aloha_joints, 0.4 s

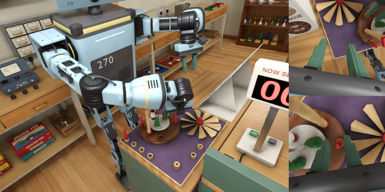R joints 89 5 -93 59 111 -82 -92, 461 38 113, -36 27 -89, 60 80 0, 26. L joints 95 42 -72 111 87 -99 41, 437 173 274, 16 -8 -98, -45 -89 0, 36. Torso joints 515. Base. Camera 846 -459 665, -63 52 -58, 69 71 -10
[1.655, 0.735, -1.250, 1.943, 1.513, -1.720, 0.715, 0.33, 1.550, 0.084, -1.617, 1.029, 1.939, -1.439, -1.607, 0.23, 0.515, 0.000, 0.000, 0.000]

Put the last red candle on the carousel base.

[1.655, 0.734, -1.251, 1.943, 1.512, -1.720, 0.716, 0.33, 1.612, 0.223, -1.603, 1.102, 1.980, -1.510, -1.652, 0.28, 0.515, 0.000, 0.000, 0.000]
